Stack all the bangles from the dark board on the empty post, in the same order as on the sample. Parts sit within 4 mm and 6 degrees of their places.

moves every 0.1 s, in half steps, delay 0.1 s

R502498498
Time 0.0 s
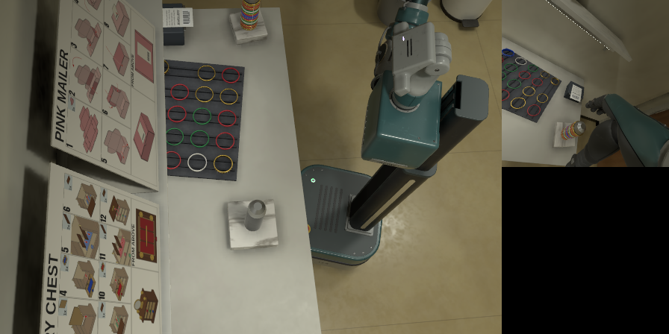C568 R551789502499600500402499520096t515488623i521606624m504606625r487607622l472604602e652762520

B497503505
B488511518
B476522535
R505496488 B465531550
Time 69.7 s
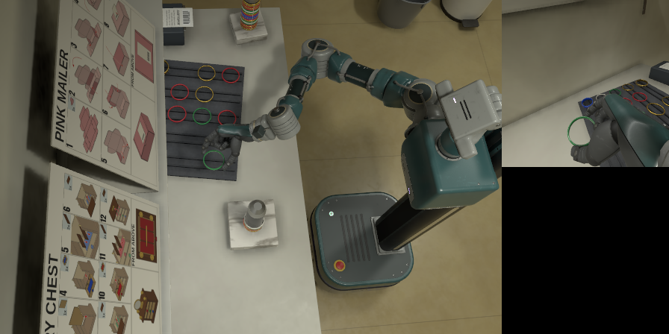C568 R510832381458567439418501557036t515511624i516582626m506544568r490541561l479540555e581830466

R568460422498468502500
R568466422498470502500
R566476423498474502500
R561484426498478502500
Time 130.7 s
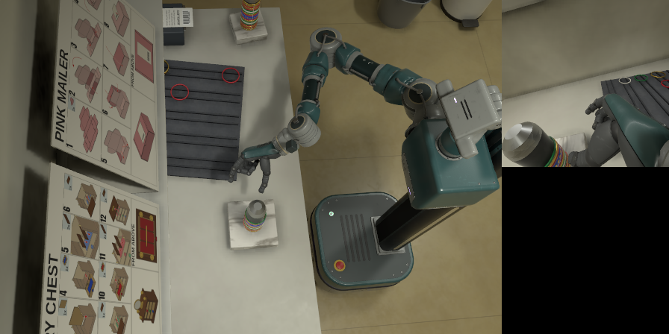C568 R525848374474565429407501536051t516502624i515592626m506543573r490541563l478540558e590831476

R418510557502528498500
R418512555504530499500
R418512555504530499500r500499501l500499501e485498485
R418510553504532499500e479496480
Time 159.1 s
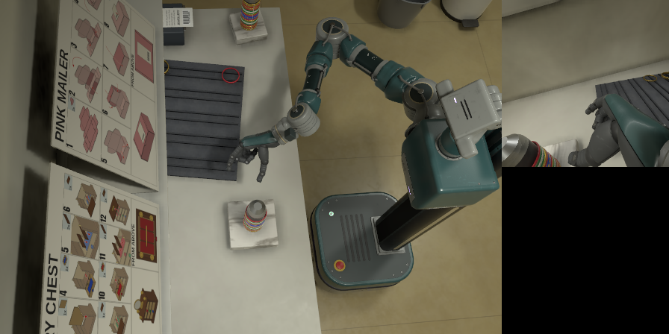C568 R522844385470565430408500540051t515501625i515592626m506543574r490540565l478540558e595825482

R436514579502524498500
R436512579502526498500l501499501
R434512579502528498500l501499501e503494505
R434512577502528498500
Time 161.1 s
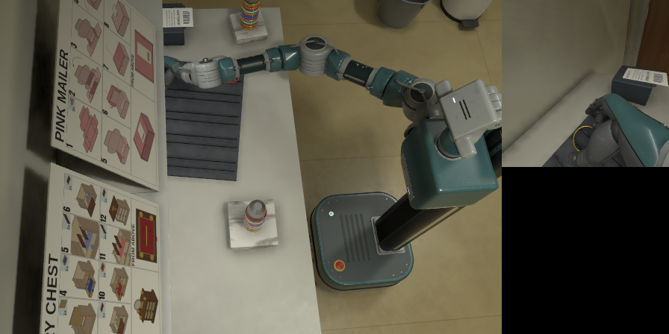C568 R457866462435572476465500594051t515501625i515592626m506543574r490540566l479539559e579829464

R502514498
hold
R503498496
hold
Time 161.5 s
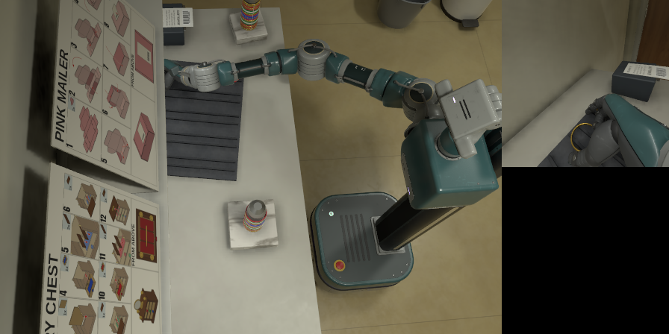C568 R456869462435572476465500594051t515501625i515592626m506543574r490540566l479539559e579830463

hold
hold
R504512501t500504500i500496500e497500495
R504526503t500510500i500491500e495504493
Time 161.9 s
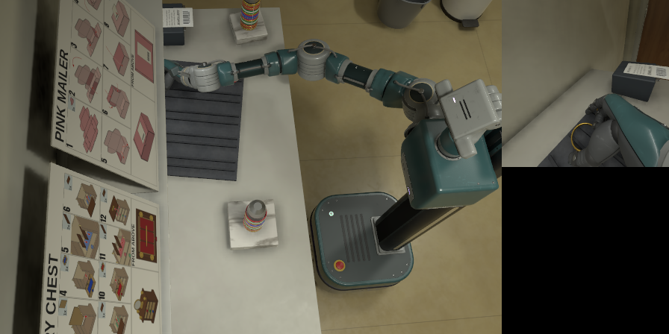C568 R457870462435572476465500594050t515502625i515591626m506543574r490540566l479539559e579830463

R504528501t500504500i499500500
R504522499t500504500i500497500m500500498r500501499l500500499
R503512496t500500499i500499500m499500500r500501500l500500501
Rt499503500i500498500l500500501
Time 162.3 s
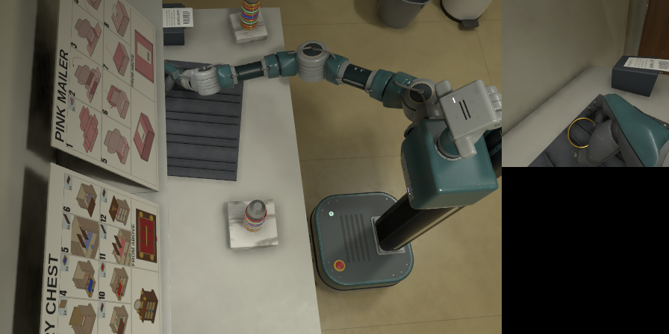C568 R457875463435572476465500594041t515508625i515586626m506544573r490540566l479539559e579831462

Rt500503500i500497500m500500501
R504498499t500504500
hold
Rt499500500i500500499
Rt500503500i501496500m500500498r500500498l500500498
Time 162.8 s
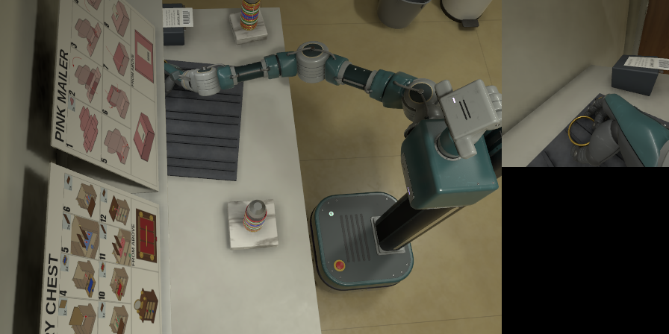C568 R457875463435572476465500594037t515511624i515584625m506543574r490541566l479539560e579831462

Ri500496500m500500497r500500497
Rt500505500i500495500m500500497l501500497
Rm500500497r500500497
Rt499506500m500500497r500500497l500500498
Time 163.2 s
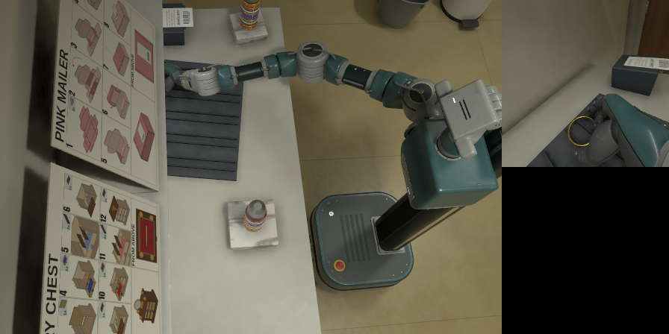C568 R457875462435572476465500594036t516511625i515582626m506544571r490541563l479539557e579831462

Ri500496500m500500497l500501498
Rr499501498
R502496498l500501499
R502486498
R505472497
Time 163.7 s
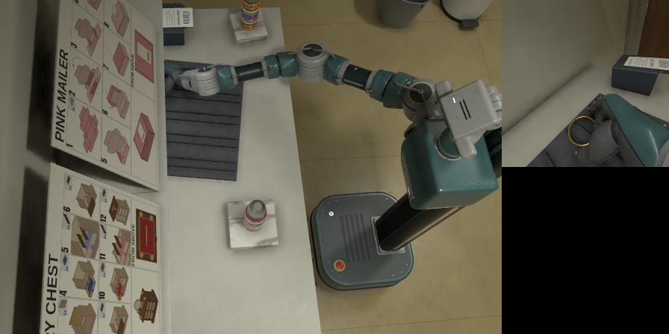C568 R457875463435572476465500594036t515512625i515583626m506544568r490541560l479540555e579831462

R508452489500498500500
R514436480500496500500
R528430463500492502500
R541432445500488502500
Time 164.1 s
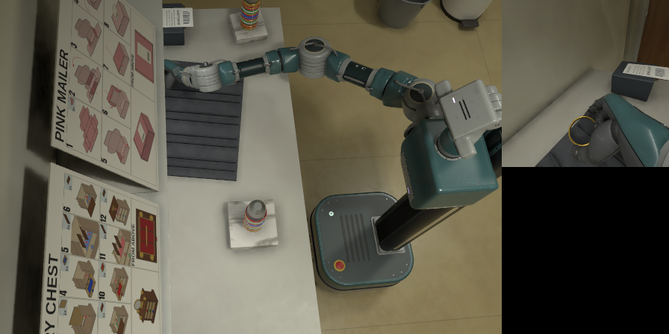C568 R459864460435572475463500593036t515512625i515583626m506544568r490541560l478540555e582827468

R552444431500484502500e525482538
R556456421498482502500
R559464418498482500500
R559466418498480500500t501505500
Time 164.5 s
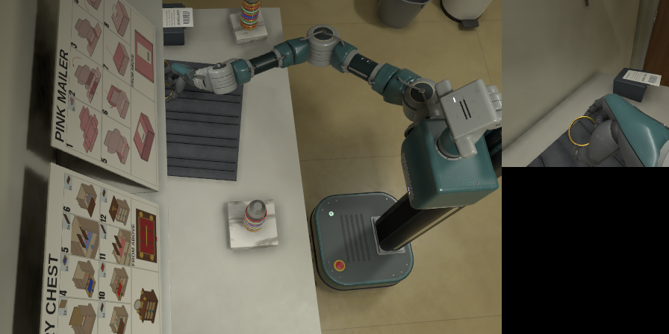C568 R471852443438571466452500588036t515512625i515583626m506544568r490541560l478540555e587825475

R561466418498478502500
R561464418498476502500e517490520
R559464416498474502500e509484514
R559464418498474502500
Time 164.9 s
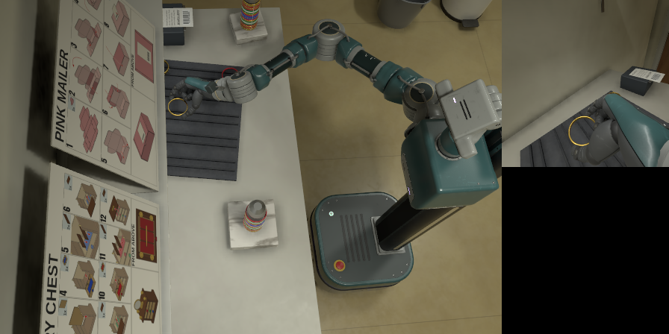C568 R484845425444570455438501578036t515512625i515583626m506544568r490541560l478540555e590823479

R559464418498474502500
R559462418498474502500
R557464417498474502500
R559464418498476502500
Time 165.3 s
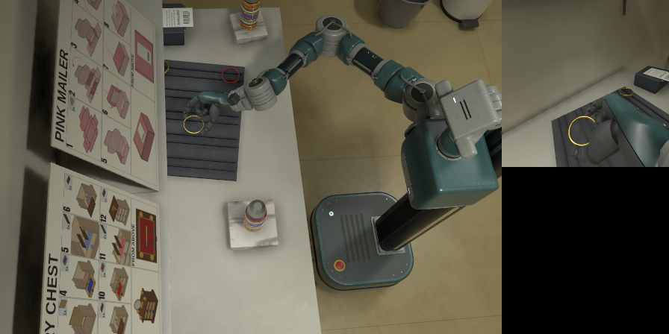C568 R495838409451568446426501567036t515512625i515583626m506544568r490541560l478540555e591822479

R559464418498476502500e493488497
R559464418498474502500
R559466418498474502500
R559468416498476502500
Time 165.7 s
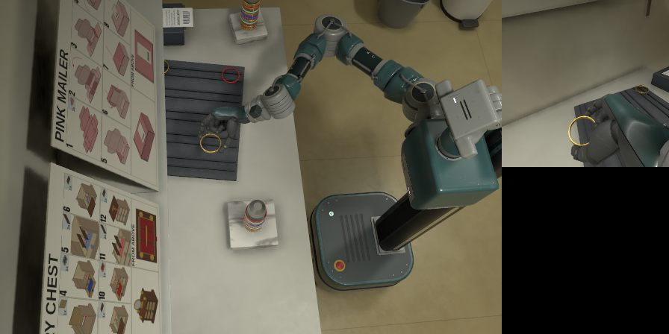C568 R508831392461567437415500553036t515512625i515583626m506544568r490541560l478540555e588820477

R559470416498478502500
R560470414498480502500e473494472
R560474414498480502500e471490470
R562480414498482502500e468494463
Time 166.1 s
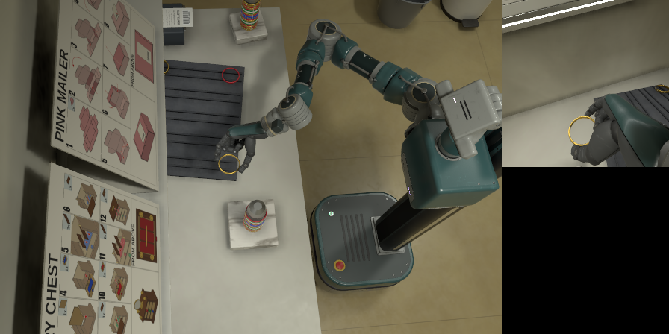C568 R520825374471565430408500539036t515512625i515583626m506544568r490541560l478540555e582819471

R558486420500484502500
R553490425500486500500
R545496435498490500500
R539504446498494500500
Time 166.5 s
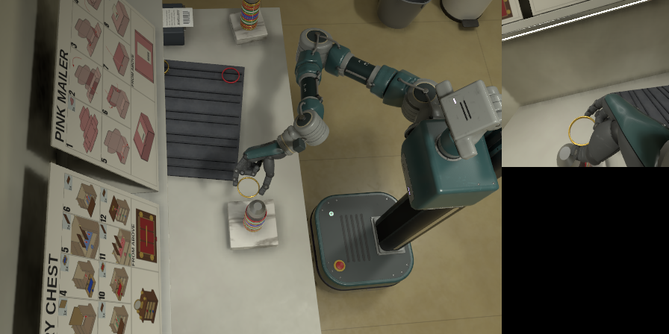C568 R533822356479565427404500528036t515512625i515583626m506544568r490541560l478540555e575819461

R527512465
R516516481
R508512491
hold
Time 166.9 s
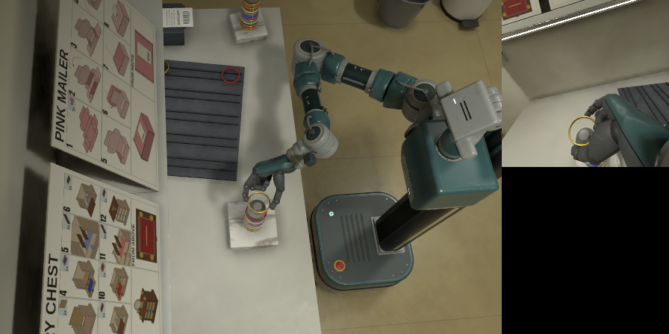C568 R537825351480564426404500526036t515512625i515583626m506544568r490541560l478540555e573821457

hold
hold
R499510496e503502507
R497520495e504504503
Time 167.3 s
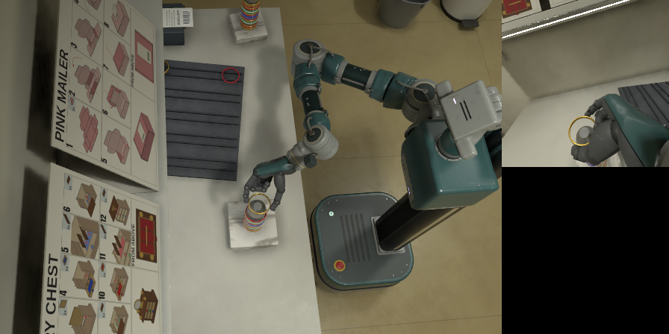C568 R537826350480564426404500526036t515512625i515583626m506544568r490541560l478540555e573821457

R497532495
R500542498
R504544503502498502500
R505544505
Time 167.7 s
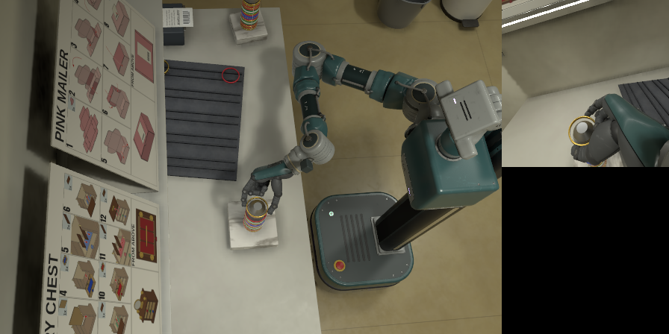C568 R536834350480565426403500526036t515512625i515583626m506544568r490541560l478540555e575826459

R504538503500500500500
R502532498
R502522498
R502514498
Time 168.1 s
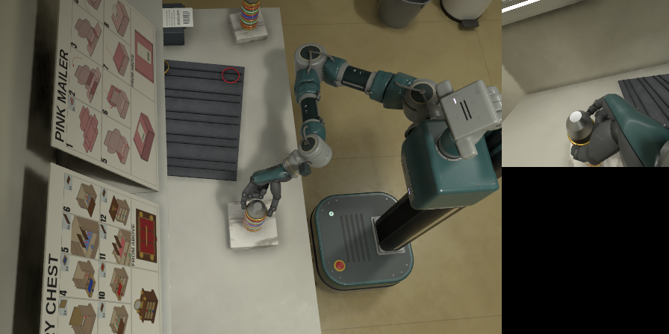C568 R536841351480564426403500526035t515512625i515583626m506544568r490541560l478540555e577830460

R502508498
hold
hold
hold
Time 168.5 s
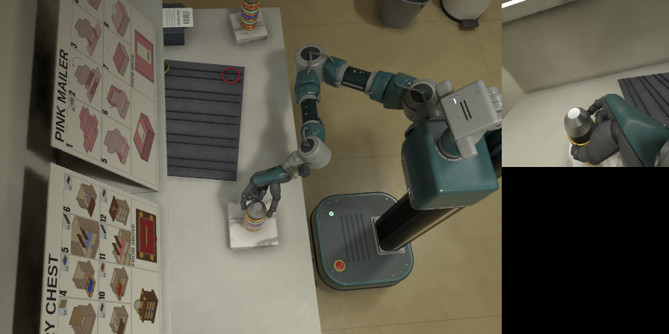C568 R536842351480565426403500526035t515512625i515583626m506544568r490541560l478540555e577831460

R502498500t500502500i500497500
R504498503t499500500i500499500
R506498503t500499500i500501500
R505498507t500498500i500502500e504492511
R505494515t500498500i500503500e508486520
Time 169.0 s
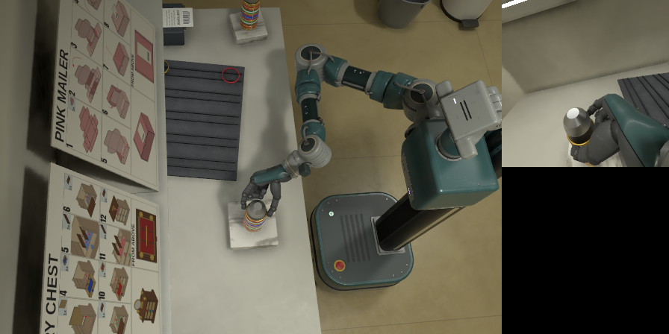C568 R537842352480564426403500526037t515511625i515584626m506544568r490541560l478540555e578830461

R507484526t500497500i500503500
R509468538t500491500i500508500m500500502r500500502l500500502
R504460552i500506500m500500504
R496468575m500500505
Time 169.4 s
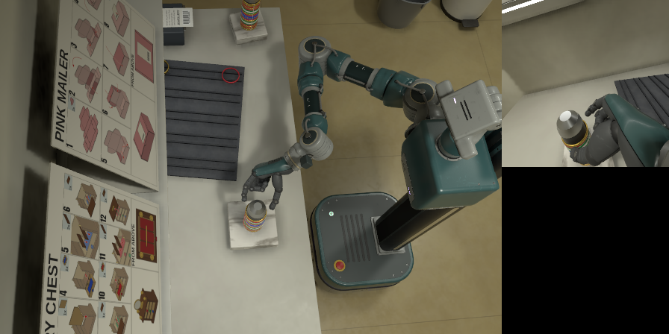C568 R538838359480564426403500526046t515505625i515590626m506543569r490541561l478540556e582826469

R487484597m500500504r500500502l500500502e573468587
R485496609r500500502e590468593
R485498609r500500502e594466581
R485502607502502500500m500500501r500500502
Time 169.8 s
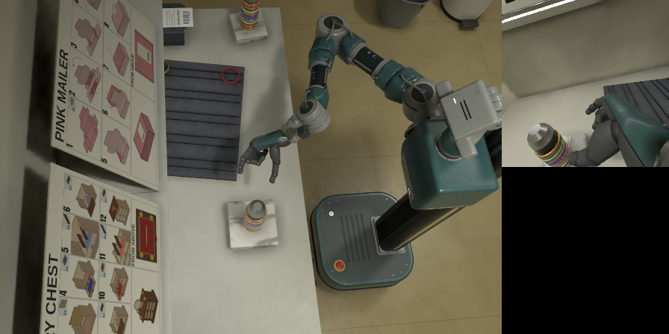C568 R535834380480564426403500526051t515501625i515592626m506543573r490541564l478540558e599819487

R483504607502508500500l501499501
R485508607502516498500r500499501
R485512607503522496500r500499501
R487514608502526498500
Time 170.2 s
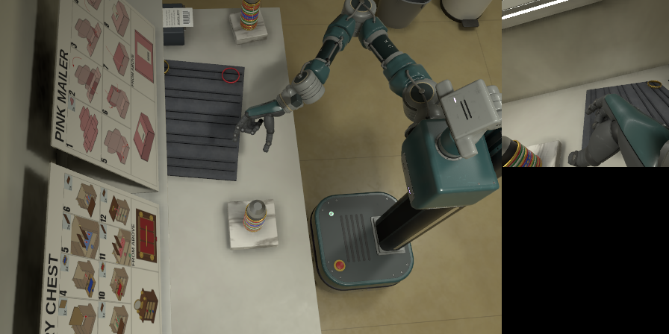C568 R530836406473566430407500536051t515501625i515592626m506543574r490541566l479539559e617813497

R488518606502530498500
R488522604505534497500
R486526601505536497500
R486532601505536497500
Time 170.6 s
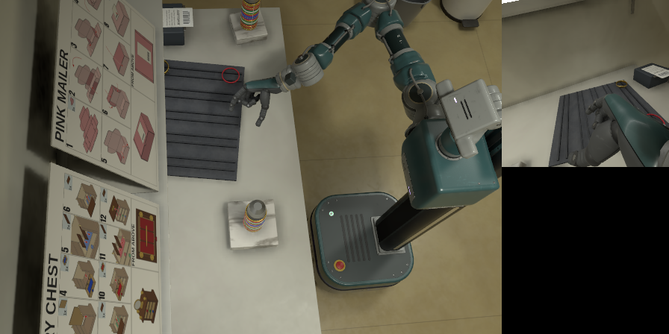C568 R527840427460567438416501554051t515501625i515592626m506543574r490540566l479539559e628809500

R488534602505538497500
R489534600504538499500
R487534597504536499500
R487536599503532496500
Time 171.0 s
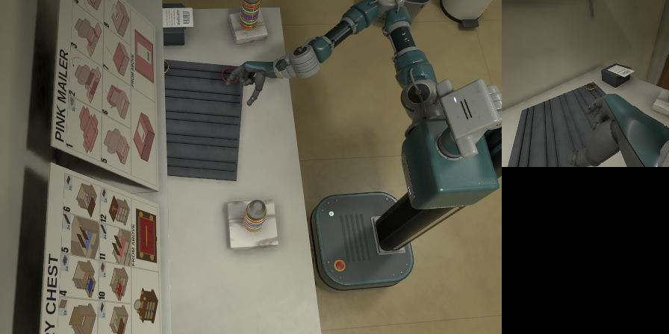C568 R524848449446570452434500575051t515501625i515592626m506543574r490540566l479539559e633807501

R487536599503530496500
R488540591504526499500
R489550575504522499500
R494556552502516500500
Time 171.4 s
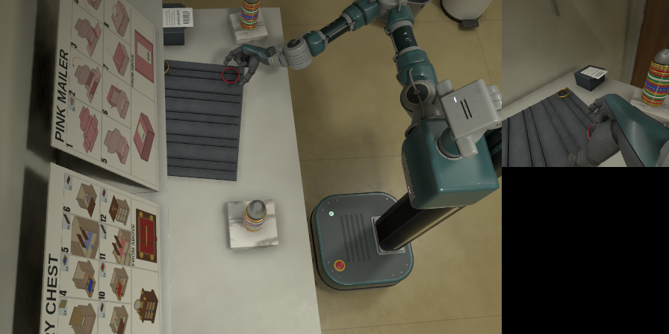C568 R520858472439572467452500588051t515501625i515592626m506543574r490540566l479539559e634807502

R496554530500508500500
R502544513
R502530502
R502516498
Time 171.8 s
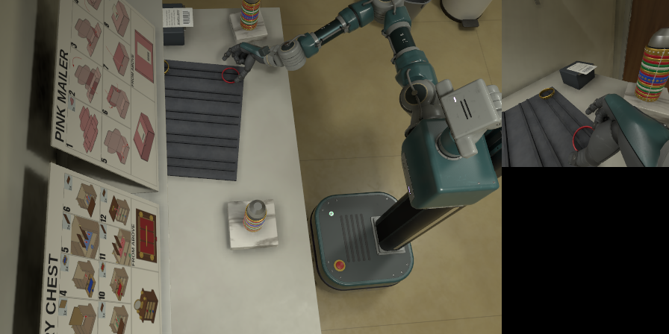C568 R519867477438572469455500589051t515501625i515592626m506543574r490540566l479539559e632809501

hold
hold
hold
R504512499502502500500t500503500i501496500
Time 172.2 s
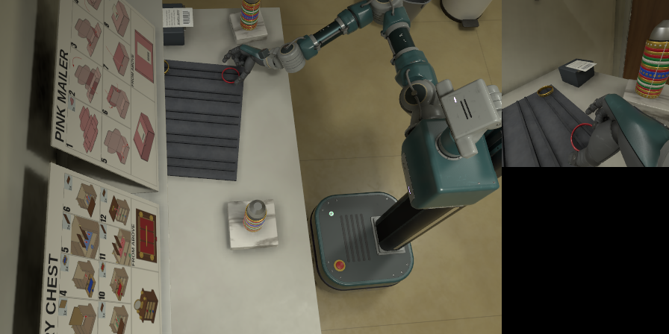C568 R519869477438572469455500589051t515501625i515592626m506543574r490540566l479539559e632810501

R504526499t500509500i501490500
R504530499500502500500t500509500i500490500
R502522498t500508500i500496500
R502510498t500501500i500498500
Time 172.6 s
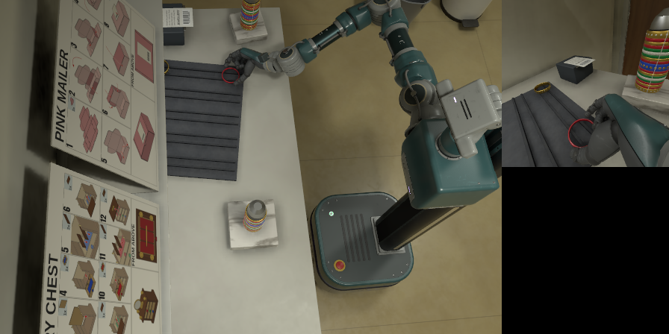C568 R519874477438572470456500590038t515510625i515582626m506543574r490540566l479539559e631812501

Rt500497500
Rt500501500i500494500m500500498r500500499l500500499
Rm500500497r500500497l500500497
Rt500504499m500500497
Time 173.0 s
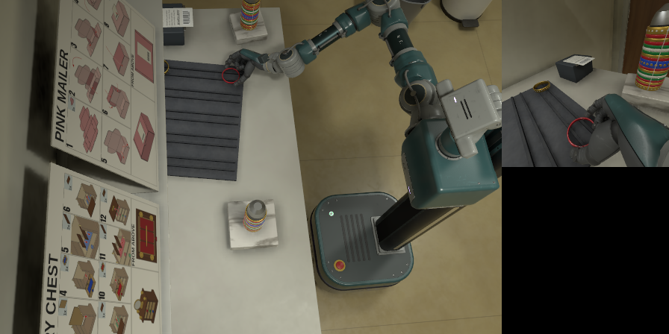C568 R519875477438572470456500590038t515509625i515580626m506543573r490540565l478539558e630812501

Rt500505499i500496499m500500497r500500497
Rt500506499i500495499m500500497r500501497l501501498
Rt500506500m500500497
R502496498r500501498
R501484496t500505500
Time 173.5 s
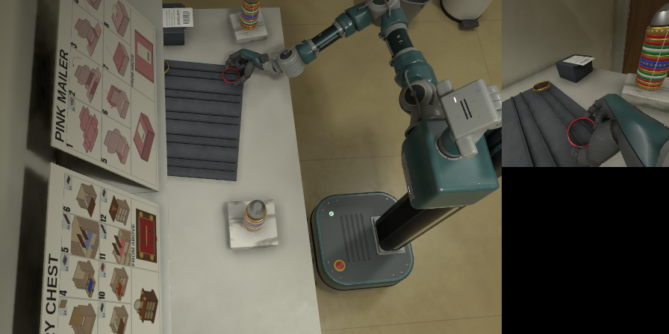C568 R519875477438572470456500590037t515510624i515580625m506544568r490541561l479540555e631812501

R501470494
R502452488500498500500
R505436476500494500500
R509430453500488500500
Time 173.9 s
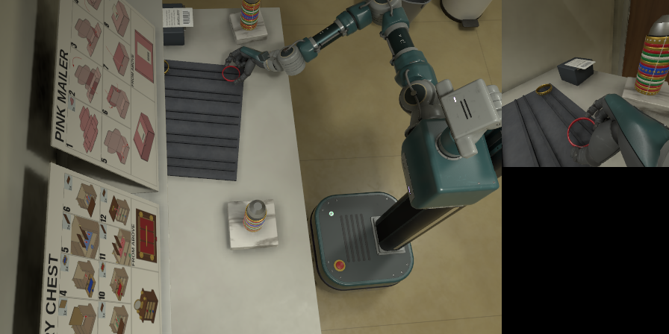C568 R519867476438572469455500589037t515510624i515580625m506543568r490541560l479540555e632809501

R512432429498482502500
R511444414498478502500
R512454407498474502500
R513460401497472504500
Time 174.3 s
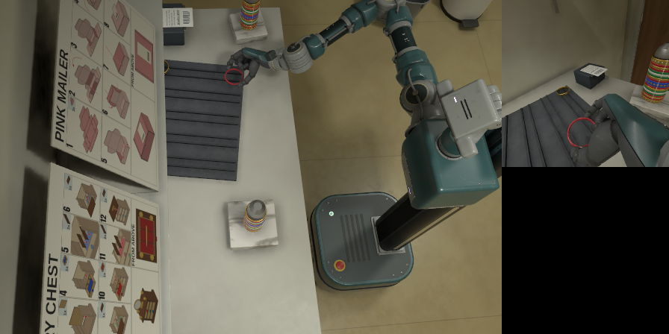C568 R522854460442571460444500583037t515510624i515580625m506543568r490541560l479540555e633808501

R514460399497470504500
R514462399495468503500
R511462400495468503500
R511462402498468502500t499504500r500500501e471504494
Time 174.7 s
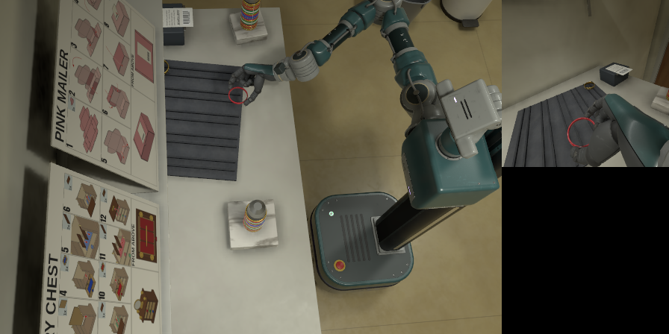C568 R525846438451569447427501568037t515510624i515580625m506543568r490541560l479540555e628810500

R511460400498466502500e467502494
R513460401495468503500e460506486
R514462399495470503500t500506500i501495500e458512488
R514460399498470502500r500500499
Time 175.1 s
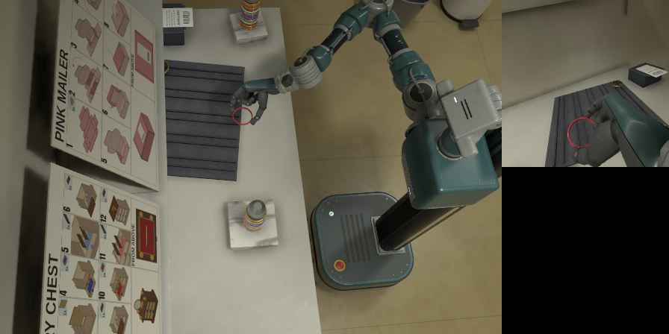C568 R527838417464567435413501549037t514509624i515579625m506543568r490541561l479540555e619812498

R512462398498472502500
R514462399498476502500
R514462399498480502500i500494500
R514466397498486502500
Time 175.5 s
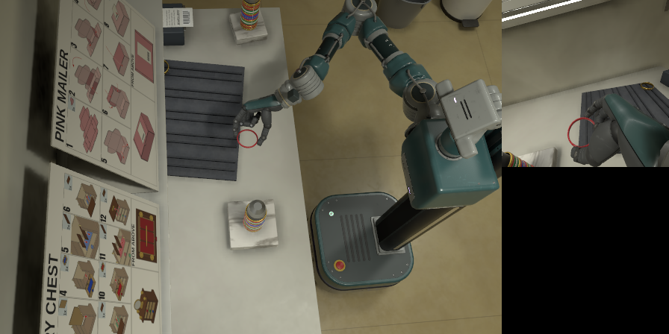C568 R530829393478565428405500530037t514510624i515580625m506543568r490541560l479540555e604815491

R514470395498492502500t501505500l500500499e419506444
R517472393e415502433
R517476393i501495500e415502422
R516484399t500504500l500500501e424502420
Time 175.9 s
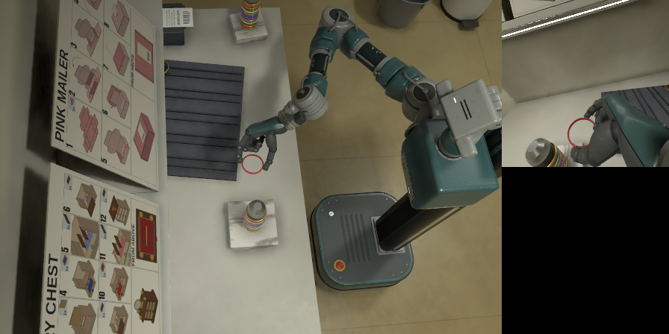C568 R533824373480565426403500526037t515510624i515580626m506543568r490541560l479540554e586816476

R514490407i500496500
R513498421m500500501r500500501
R512504437i500496499
R508512461
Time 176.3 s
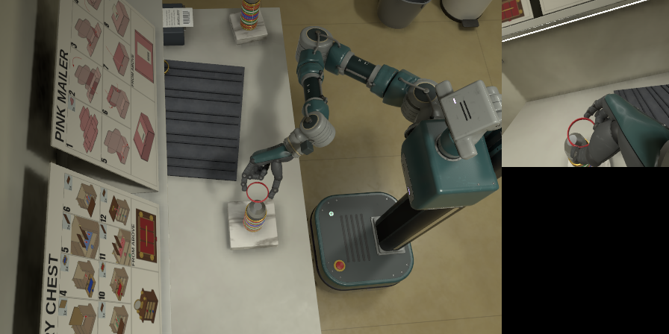C568 R535823355480565426404500526037t515509624i515580626m506543568r490541561l478540555e574817461

R506516479
R504510491t500505500i500495500
Rt500506500m500500499
R502500498r500500499
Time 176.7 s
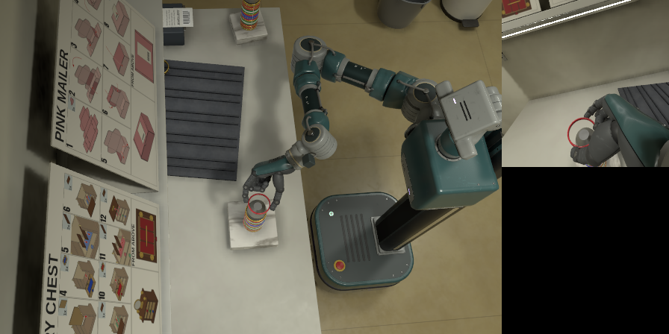C568 R536825351480565426404500526037t515510624i515580625m506543569r490541561l478540555e573819458

Ri501494500l501500499
hold
hold
R501508496t500505500i500495500
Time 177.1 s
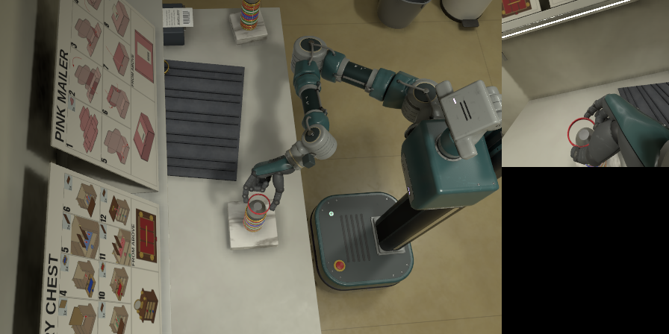C568 R536825351480565426404500526037t515510625i515580626m506543568r490541560l479540554e573819458

R501520496t500504500i500495499
R501532496l500500501
R500538498r500500501e508518510
R502540500t501505500
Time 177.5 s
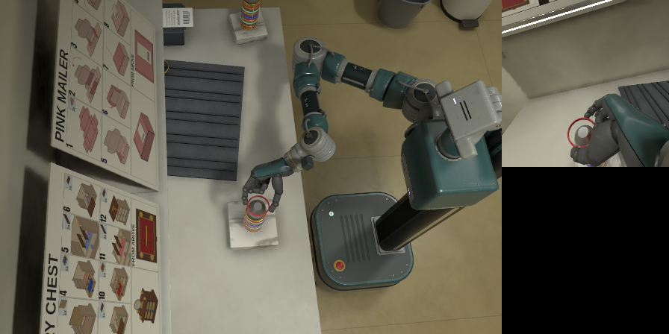C568 R536831350480565426403500526037t515509625i515579625m506543568r490541560l479540555e574822459

R504538503t501506500
R506534501r499501499
R504528499l500500499
R502520498500498500500t500506500
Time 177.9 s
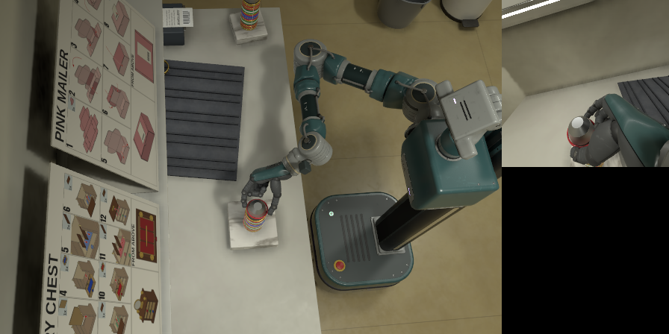C568 R536838351480565426403500526037t516510625i515580625m506543568r490541561l479540555e576826460

R502514500
R502506498
R502502498
hold
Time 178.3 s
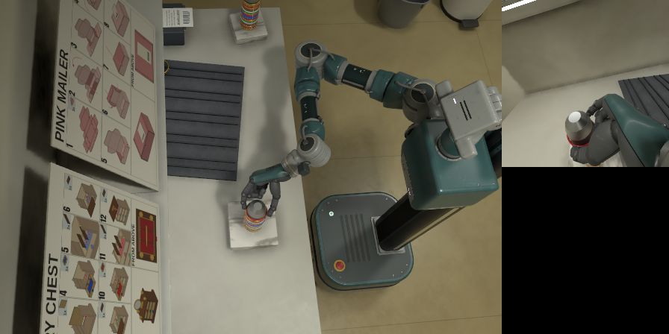C568 R536841351481564426403500525037t515510625i515580625m506543568r490542560l478540554e577828460

hold
Rt499504500
R504500503t500501500i500498500
R505500505t500499500i500501500
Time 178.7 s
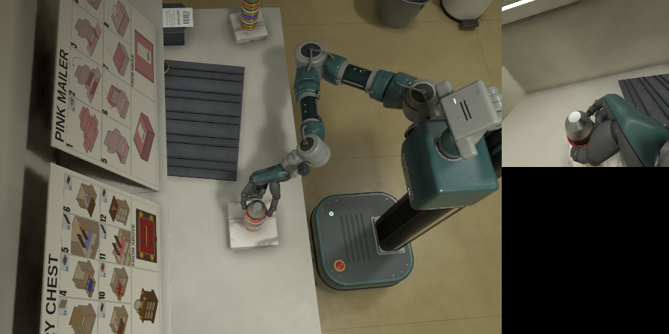C568 R536841351481565426403500525037t515509625i515580625m506543568r490542560l478540554e577828461

R505498507t500499500i500502500
R507494516t500498500i500502500
R509492528t500497500i500502500e518488532
R509490549t500494500i500507500m500500501r500500501l500500501e531482549
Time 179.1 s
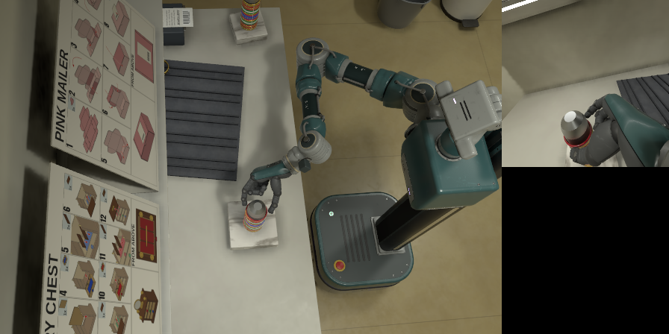C568 R537840357481565426403500525041t515507625i515583625m506543568r490542560l478540554e579827465

R505488566t500493500i500510500m500500503r500500502l500500502e546480566
R486494581500504500500t500496500m500500505r500500503e556480570
R466504589500510500500l500500502e559482564
R451512592502514500500m500500503r500500502e556484556
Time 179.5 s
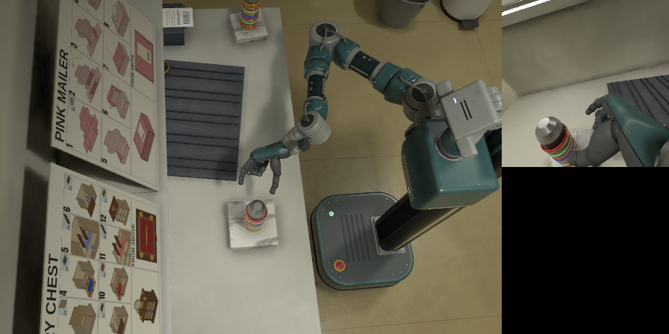C568 R534839372478564427404500529051t515502625i515592625m506543572r490542563l478540556e590822478

R446514591502514498500r500500502l500500502
R442512587502516498500m500500501
R442512587502518498500l501500501
R444514587502520498500r500499501
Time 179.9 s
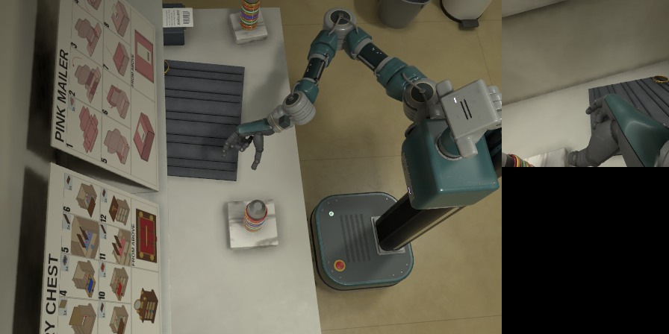C568 R521842392470566431408501540051t515502625i515592625m506543574r490542564l478540558e599820486

R444516589502522498500l501499501
R444514587502522498500r500499501e521490516
R444514587502522498500e514490511
R442512587504524501500e507494505
